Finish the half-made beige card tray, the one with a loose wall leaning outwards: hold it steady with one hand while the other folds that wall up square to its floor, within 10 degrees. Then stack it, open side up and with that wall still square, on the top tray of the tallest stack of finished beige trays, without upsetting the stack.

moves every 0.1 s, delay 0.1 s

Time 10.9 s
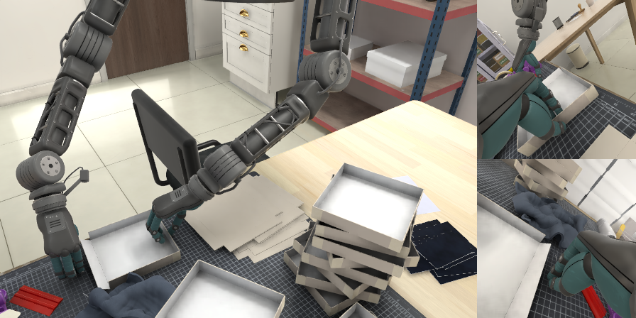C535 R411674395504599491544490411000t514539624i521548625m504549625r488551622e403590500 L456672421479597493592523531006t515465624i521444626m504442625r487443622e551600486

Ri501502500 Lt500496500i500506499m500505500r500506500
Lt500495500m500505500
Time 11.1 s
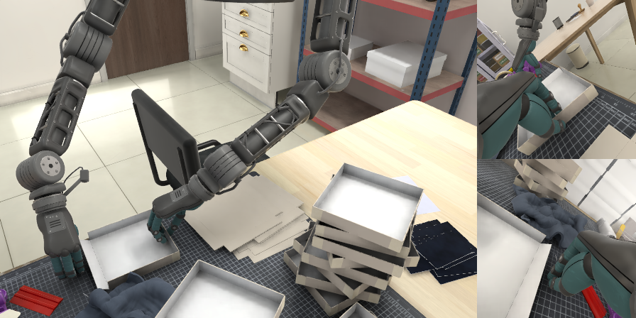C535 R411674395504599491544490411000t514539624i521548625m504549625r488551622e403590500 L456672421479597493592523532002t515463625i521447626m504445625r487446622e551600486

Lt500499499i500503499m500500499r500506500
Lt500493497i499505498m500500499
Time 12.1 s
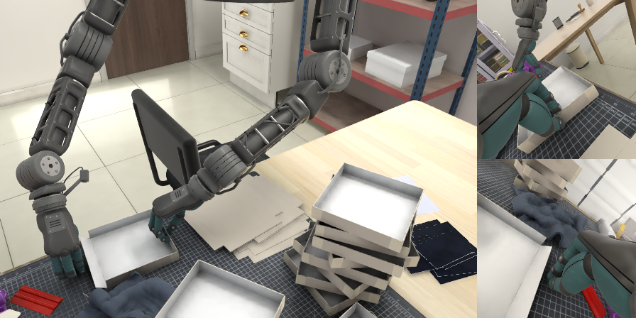C535 R411674395504599491544490411000t514539624i522548625m504549625r488551622e403590500 L456672421479597493592523531000t516460624i521448626m504449624r488452622e551600486

R500500502501501500500
R500501507501503500500 Lt501485494r500502499
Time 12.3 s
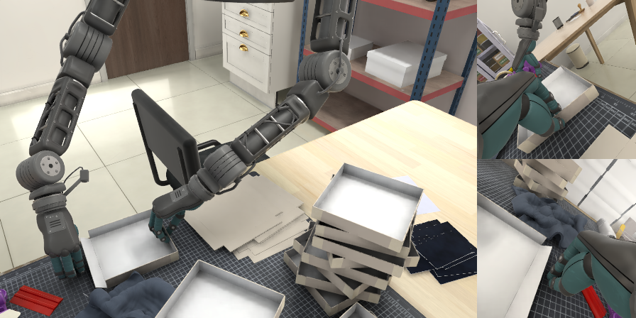C535 R411674395504599491543490410000t514539624i522548625m504549625r488551622e403590500 L456672421479597493592523532000t516460624i521448626m504449624r488452621e551600486

R501502510500504500500
R503502509t500503498
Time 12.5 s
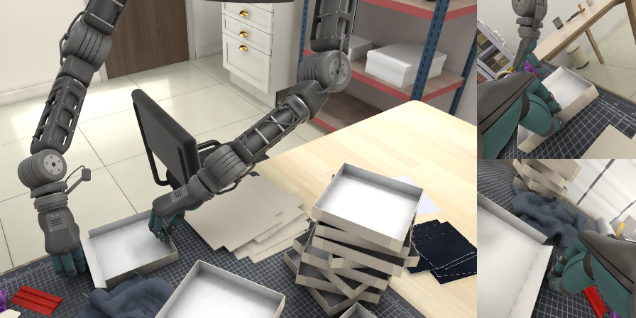C535 R411674397504600491541490409000t514539624i522548625m504549625r488551622e401591504 L456672421479597493592523531000t516460624i521448626m504449624r488452622e551600486

R505500505
R505497502t500503499
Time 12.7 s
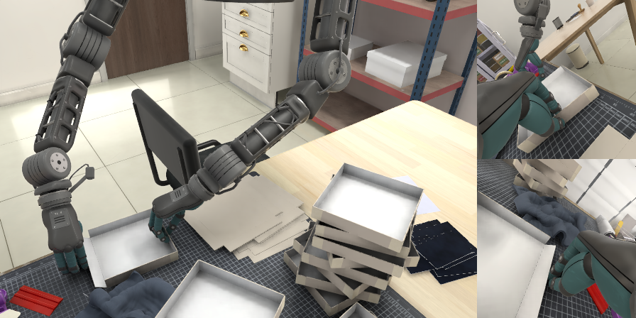C535 R412674399504599491540490409000t514539623i522548625m504549625r488551622e400592505 L456672421479597493592522532000t516460624i521448625m504449624r487452622e551600486

R505495502
R505496503e493499504
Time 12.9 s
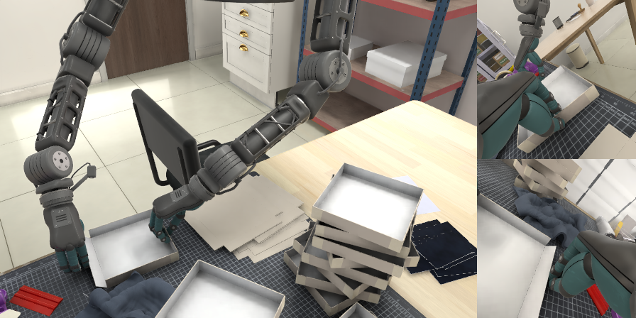C535 R413673399504599491540490409000t514539623i522548625m504549625r488551622e399592506 L456672421479597493592522532000t516460624i521448625m504449624r487452622e551600486

R506497504e493499504
R506497503
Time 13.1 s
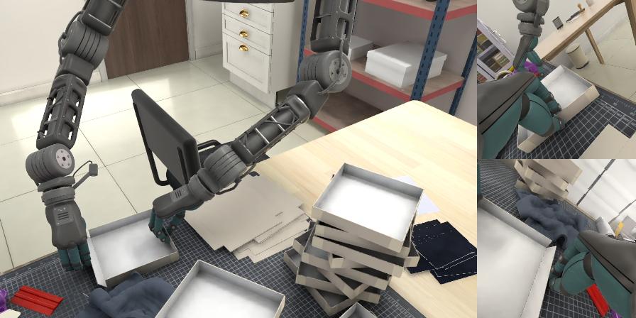C535 R414672400504599491540490409000t514539624i522548625m504549625r488551622e397592507 L456672421479597493592522532000t516460624i521448625m504449624r487452622e551601486

R506498504
R505499503
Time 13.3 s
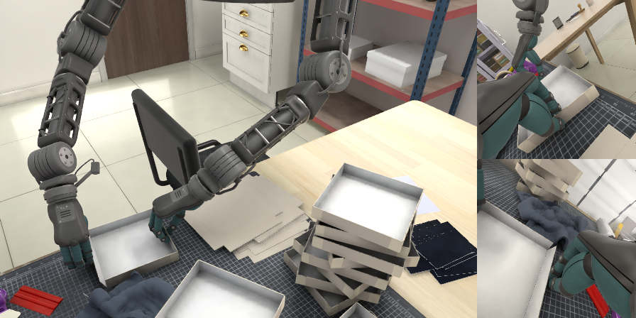C535 R416672400504599491540490409000t514539624i522548625m504549625r488551622e397592508 L456672421479597493592523532000t516460624i521448625m504449624r487452622e551600486

R503500502
R502500501
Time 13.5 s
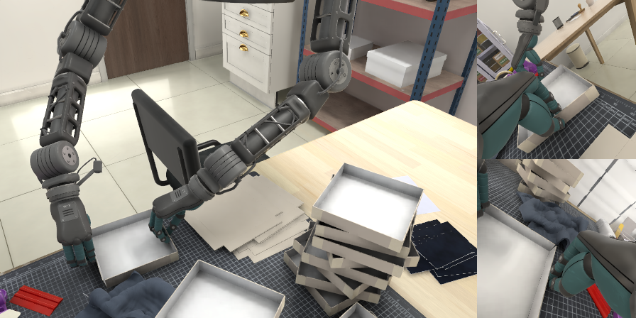C535 R417672401504599491540490409000t514539624i522548625m504549625r488551622e397592508 L456672421479597493592523532000t516460624i521448625m504449624r487452622e551600486

hold
R500500500
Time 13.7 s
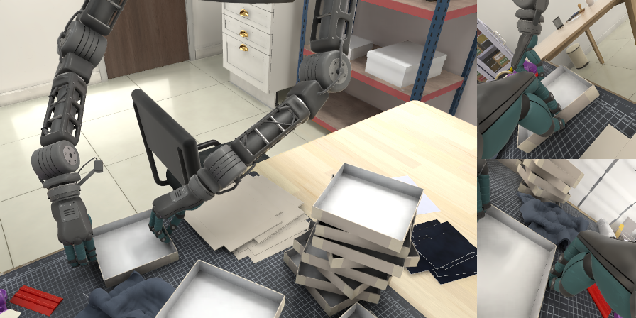C535 R417672401504599491540490409000t514539624i522548625m504549625r488551622e397592509 L456672421479597493592523532000t516460624i521448625m504449624r487452622e551600486

hold
R496500498
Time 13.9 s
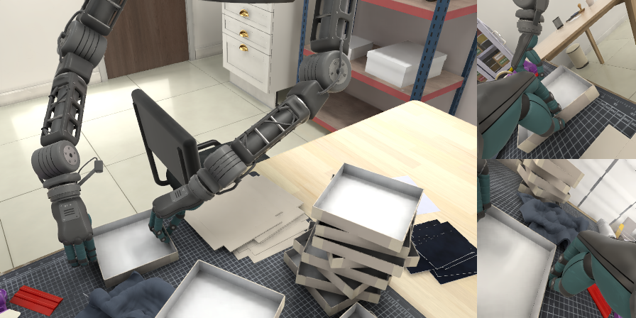C535 R417672401504599491540490409000t514539624i522548625m504549625r488551622e397592509 L456672421479597493592523532000t516460624i521448625m504449624r487452622e551600486

R484498494499501500500
R472494494498503499500
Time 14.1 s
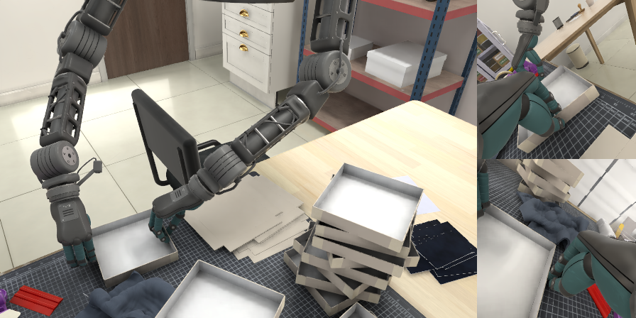C535 R414672400504599490540489409000t514539624i522548625m504549625r488551622e397592508 L456672421479597493592523532000t516460624i521448625m504449624r487452622e551600486

R465488505496507498500
R467484519495510498500
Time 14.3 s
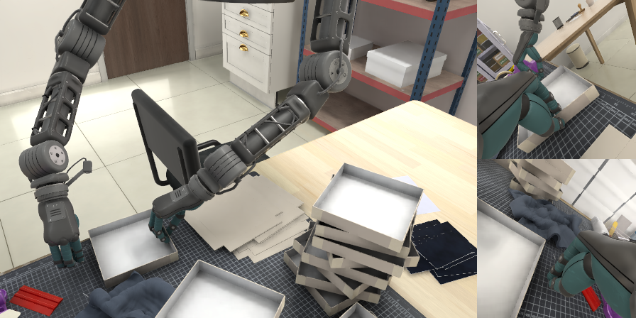C535 R407669400505599487535486407000t514539624i522548625m504549625r488551622e394591510 L456672421479597493592523531000t516460624i521448625m504449624r487452622e551600486

R477485524496509499500i500502500
R488488519497506499500
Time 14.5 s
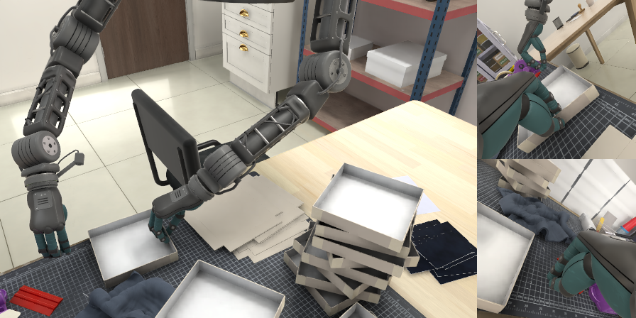C535 R401665405505599484529483406000t514539624i522548625m504549625r488551622e388591518 L455672422479597493592523531000t516460624i521448625m504449624r487452622e551600486

R496493509
hold
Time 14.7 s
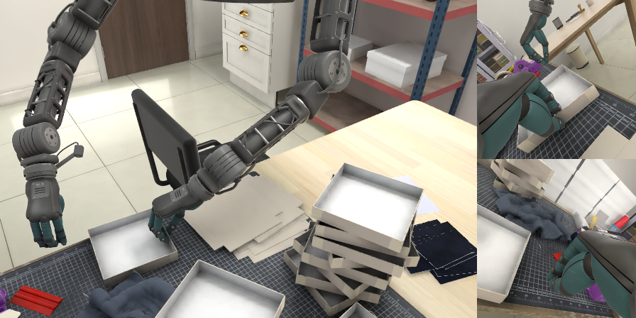C535 R400664408505598482526482405000t514539624i521548625m504549625r488551622e386590522 L456672421479597493592523532000t516460624i521448625m504449624r487452622e551600486

hold
L500495500500499500500t500485495
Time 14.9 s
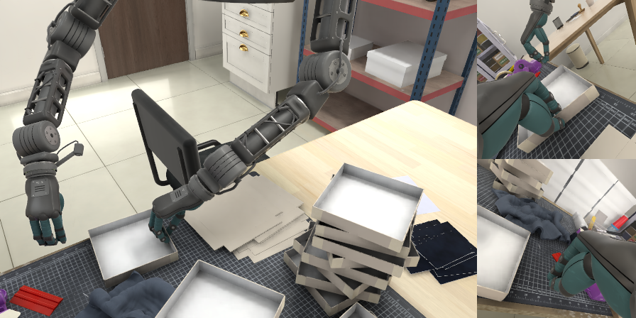C535 R400664408505598482526482405000t514539624i521548625m504549625r488551622e385590522 L456672421479597493592523532000t516460624i521448625m504449624r487452622e551600486

R500500500 L500488500
L501478500500498500500
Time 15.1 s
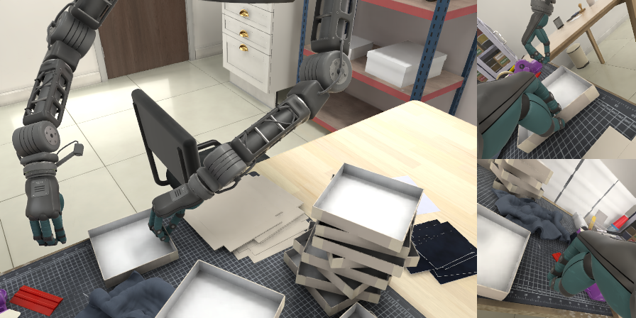C535 R400664408505598482526482405000t514539624i521548625m504549625r488551622e386590522 L456670421479597493592523532000t515460624i521448625m504449624r487452622e552601486

L502469499500497500500
L504460499500496500500
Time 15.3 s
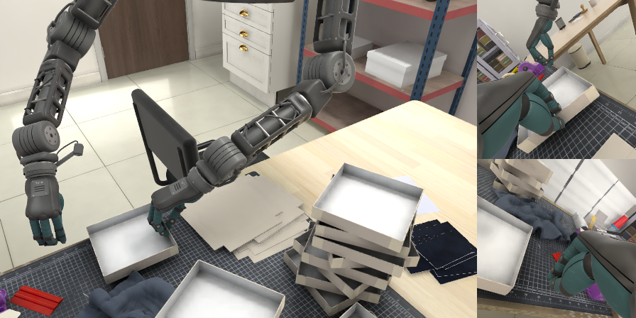C535 R400664408505598482526482405000t514539624i521548625m504549625r488551622e385590522 L456663421479597492591523534000t515460624i521448626m504449624r487452622e555601487

L507452500500495500500
L510449500500494501500
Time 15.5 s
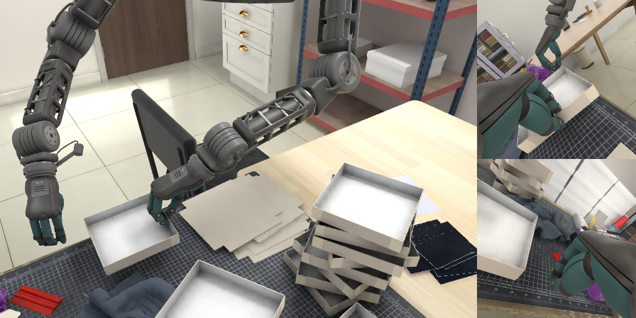C535 R400664408505598482526482405000t514539624i521548625m504549625r488551622e385590522 L457653421479597491590523537000t515460624i521448626m504449624r487452622e559602488

Rt501504499 L513450499500493501500
L516452498500491500500
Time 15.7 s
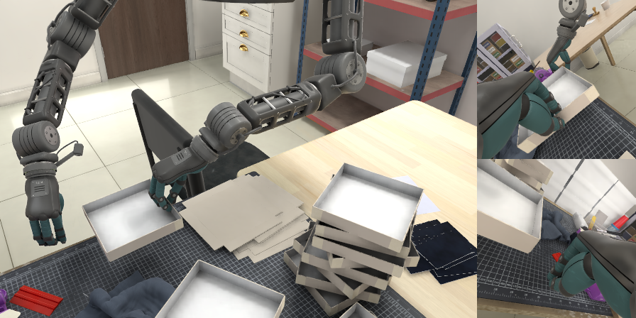C535 R400664408505598482526482405000t514539624i521548625m504549625r488551622e385590522 L460642421479597490588523542000t515460624i521448626m504449624r487452622e563602488

L519453499500490500500e516500503
L523455499500489501500e517500504
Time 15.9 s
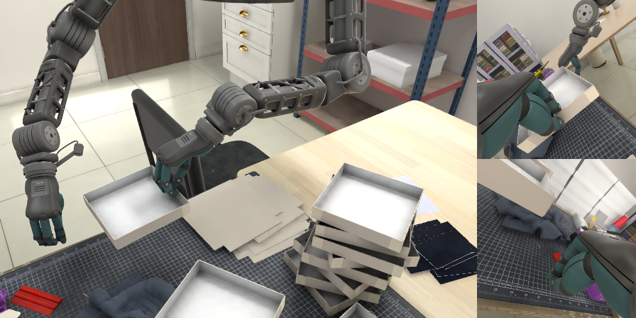C535 R400664408505598482526482405000t514539624i521548625m504549625r488551622e386590522 L464632421480597488584523549000t515460624i521448626m504449624r487452622e566603489

L527456498499487501500
L531460498499486501500
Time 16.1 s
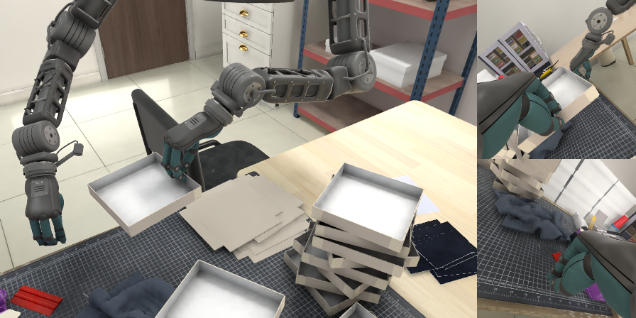C535 R400664407505598482526482405000t514539624i521548625m504549625r488551622e386590522 L470622420480597486579525556000t515460624i521448626m504449624r487452622e570603491

Rt501503499 L535464498500485500500
L539468498500484500500
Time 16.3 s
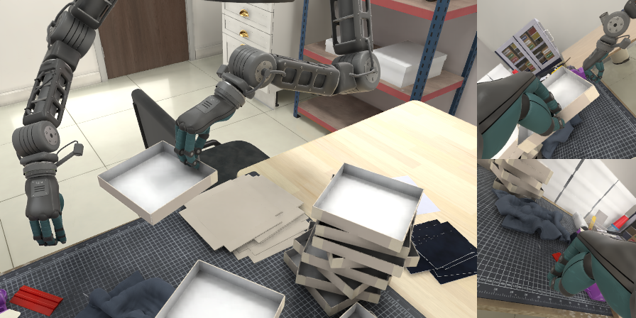C535 R400664408505598482526482405000t514539624i521548625m504549625r488551622e386590522 L477614420481597484572525565000t515460624i521448626m504449624r487452622e573603493

L542471497499483500500
L544476497499482501500
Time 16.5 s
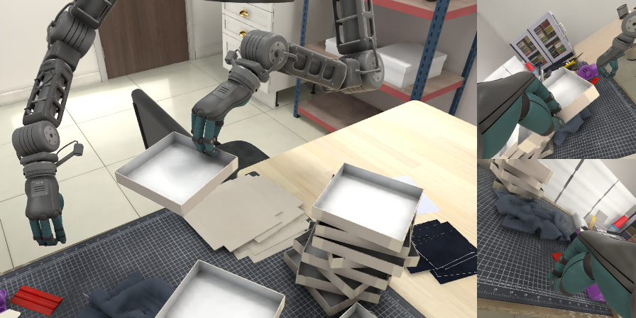C535 R400664407505598482526482405000t514539624i521548625m504549625r488551622e386590522 L487608419483597481563526573000t515460624i521448626m504449624r487452622e577604495

L546481497499482501500
L547487498499482500500
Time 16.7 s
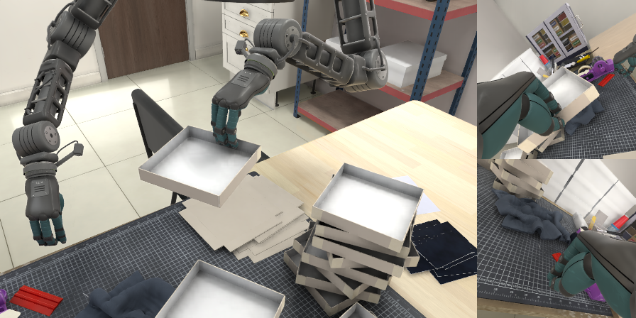C535 R400664408505598482526482405000t514539624i521548625m504549625r488551622e386590522 L496604418485596478552527581000t515460624i521448626m504449624r487452622e581604498

L548491497499482500500
L549496497499482500500
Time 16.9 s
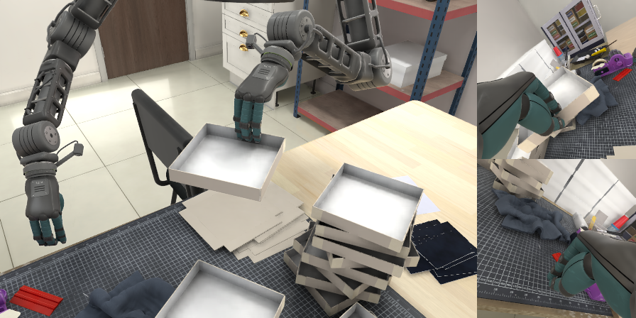C535 R400664408505598482526482405000t514539624i521548625m504549625r488551622e386590522 L507601418488596475541528587000t515460624i521448626m504449624r487452622e584604502

L550499497499482500500
L550504497499482499500
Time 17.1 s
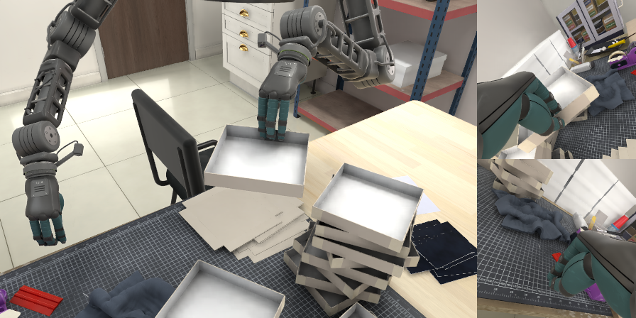C535 R400664408505598482526482405000t514539624i521548625m504549625r488551622e386590522 L518601417491596473529528591000t515460624i521448626m504449624r487452622e588605507

L550508496499482499500
L549512496499483500500
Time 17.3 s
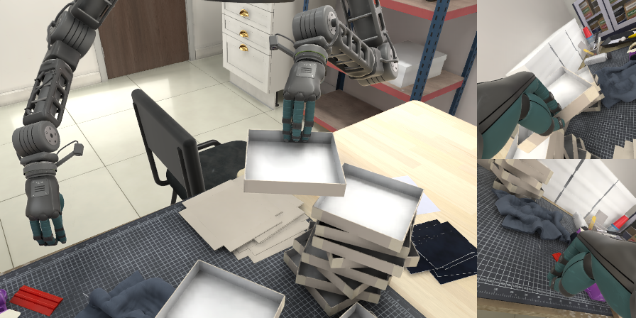C535 R400664408505598482526482405000t514539624i521548625m504549625r488551622e386590522 L529602416495596472517529594000t515460624i521448626m504449624r487452622e592605512

L548515497499485500500
L542516498499488499500
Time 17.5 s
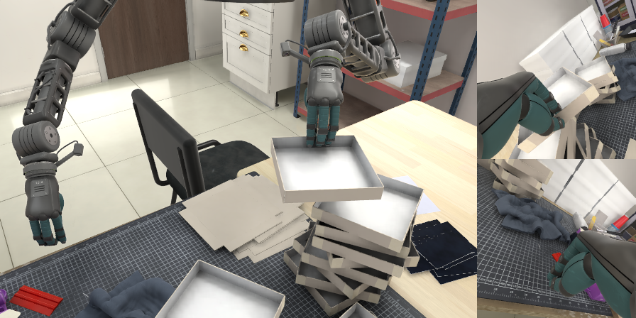C535 R400664408505598482526482405000t514539624i521548625m504549625r488551622e386590522 L539606416498596470506530595000t515460624i521448626m504449624r487452622e595604517

L536517498500490499500
L529516498500492500500m500503498
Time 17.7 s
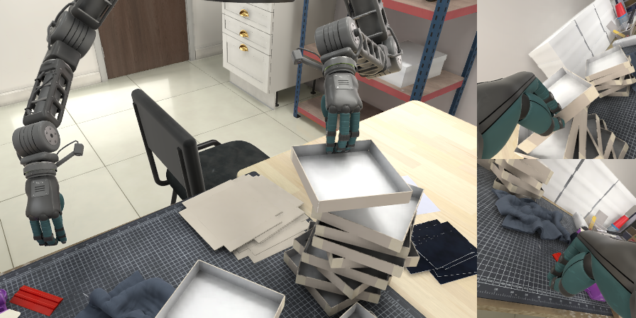C535 R400664408505598482526482405000t514539624i521548625m504549625r488551622e386590522 L547609415501595470499530595000t515460624i521448626m504449624r487452622e597604522

L522514498499494500500
L515510499499496499500
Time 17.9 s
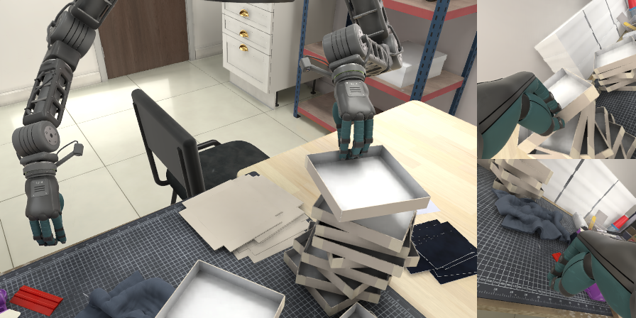C535 R400664408505598482526482405000t514539624i521548625m504549625r488551622e386590522 L552612415502595470494530595000t515460624i521448626m504449623r487452622e598604525

L509506499
L504503500500499500500
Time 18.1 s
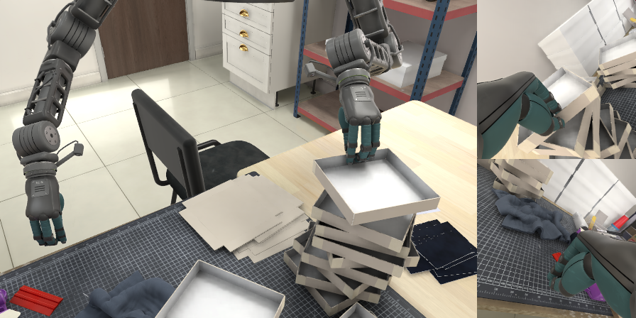C535 R400664408505598482526482405000t514539624i521548625m504549625r488551622e386590522 L555614415503595470493531595000t515460624i521448626m504449623r487452622e598603526

L501501500
hold
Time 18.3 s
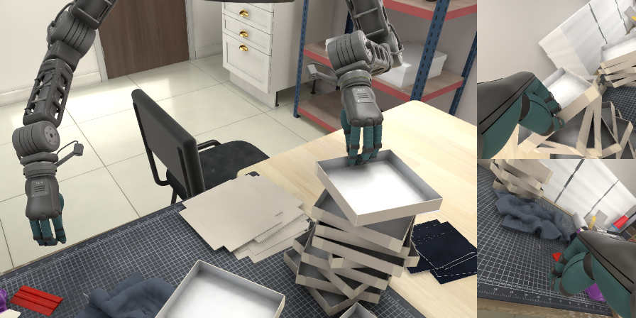C535 R400664408505598482526482405000t514539624i521548625m504549625r488551622e386590522 L555614415503595470492530595000t515460624i521448626m504449623r487452622e598603526

hold
hold
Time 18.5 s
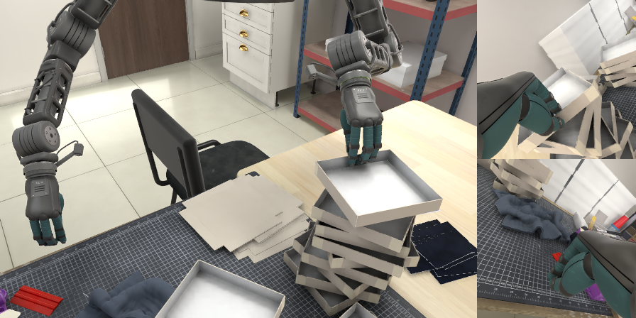C535 R400664408505598482526482405000t514539624i521548625m504549625r488551622e386590522 L555614415503595470492530595000t515460624i521448626m504449623r487452622e598603526

L500500500
L500502500501500500500
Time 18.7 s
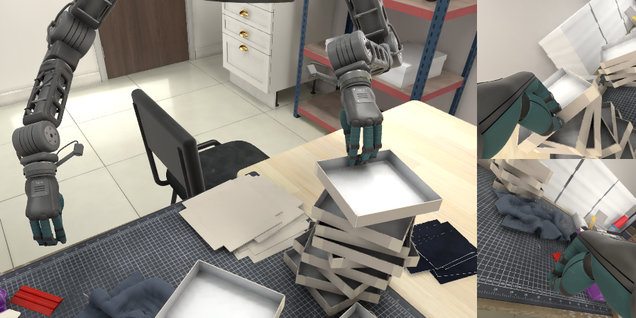C535 R400664408505598482526482405000t514539624i521548625m504549625r488551622e386590522 L555614415503595470492530595000t515460624i521448626m504449623r487452622e598603526

L500503500
L499503500502500501500
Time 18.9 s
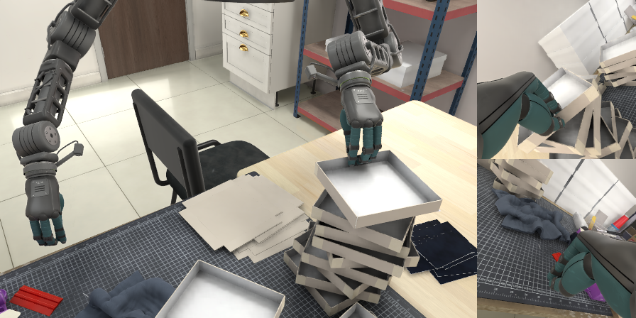C535 R400664408505598482526482405000t514539624i521548625m504549625r488551622e386590522 L555615415503596471492530595000t515460624i521448626m504449623r487452622e598604526

L499503500
L500503500502500500500
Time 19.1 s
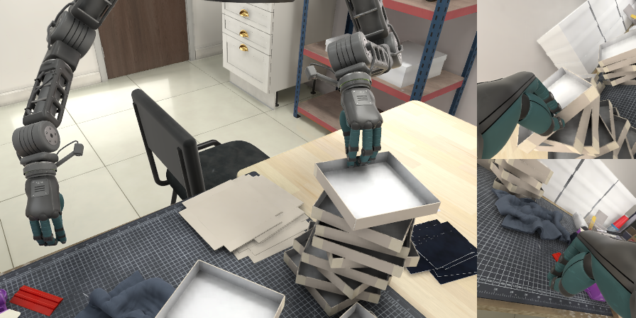C535 R400664408505598482526482405000t514539624i521548625m504549625r488551622e386590522 L555615415502596472492528596000t515460624i521448626m504449623r487452622e598604526

L500504501502500500500
L500504500
